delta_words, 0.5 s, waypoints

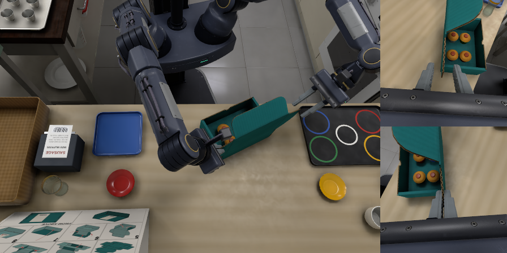R 116 701 242, 52 80 30, 47 2 -88, 2. L 377 690 379, -63 71 -31, -46 -2 89, 34. Base. Camera 875, 4 91 41, 100 -5 0

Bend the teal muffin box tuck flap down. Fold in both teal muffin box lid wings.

R right 0 tipaway 0 close 2 L left 11 down 12 near 5 close 33 B500500500
